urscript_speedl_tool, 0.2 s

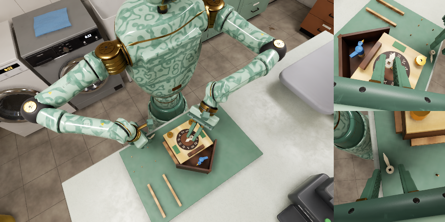R -143 747 264, 27 94 20, 61 -1 -79, 36. L 58 672 238, -44 71 -55, -78 0 63, 16. Base. Camera 808, -6 88 47, 100 7 0

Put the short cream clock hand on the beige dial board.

speedl(in_tool([0.000, 0.000, 0.000, 0.00, 0.00, 0.00]), a=5) # right
rq_move(171) # right
speedl(in_tool([-0.025, 0.058, 0.022, -0.02, 0.00, 0.01]), a=5) # left
rq_move(255) # left
set_base([0.000, 0.000, 0.00])
